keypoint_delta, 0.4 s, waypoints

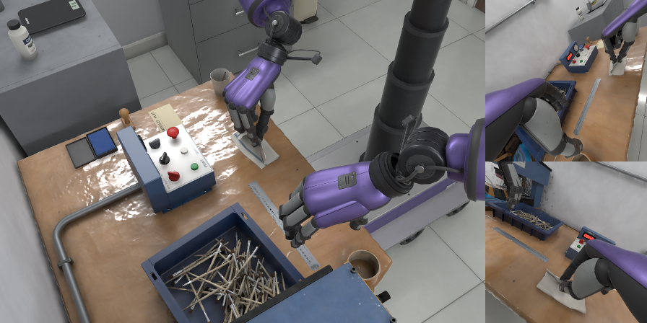R -14 1079 924, 4 96 -27, -78 -14 -60, 0, tips 22 70 218, 30 90 220, 11 79 109, -18 75 98, -39 74 89. L 152 972 564, 0 100 0, 100 0 -9, 112, tips 26 -13 218, 37 -151 219, 7 -151 219, -22 -152 213, -48 -156 191. Camera 1129, -4 79 61, 100 5 0

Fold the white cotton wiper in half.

R515477510499499500498499501t509538485i506462483m500499500r500500500l501500500 L500500500504500500495500501t500501500i500500500m500500500r500500500l500500500
